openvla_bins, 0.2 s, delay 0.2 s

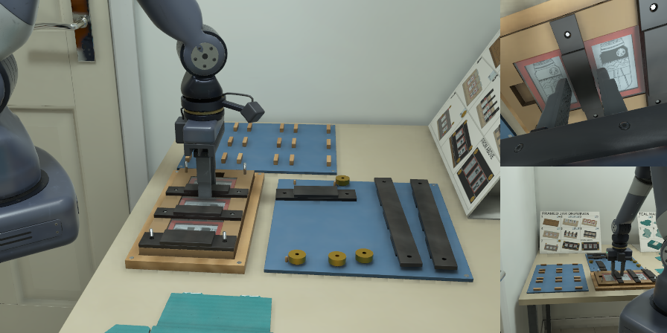R -70 30 1047, 1 92 40, -11 40 -91, 32. Base. Camera 480, -2 -92 -40

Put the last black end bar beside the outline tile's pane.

142 116 125 128 126 127 98 128 128 128
